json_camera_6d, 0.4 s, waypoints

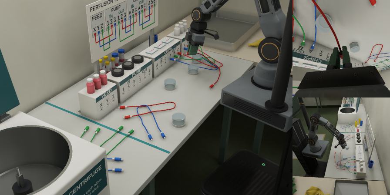R 225 -226 1790, -17 86 48, 24 51 -82, 10. Base. Camera 903, -2 -85 -53
{"arm": {"position": [0.225, -0.226, 1.790], "rotation": [0.954, 0.023, 0.298, 0.244, 0.514, -0.822], "gripper": 0.010}, "base": [0.000, 0.000, 0.000]}

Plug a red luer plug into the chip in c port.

{"arm": {"position": [0.155, -0.215, 1.811], "rotation": [0.929, 0.323, -0.179, -0.329, 0.502, -0.800], "gripper": 0.000}, "base": [0.000, 0.000, 0.001]}
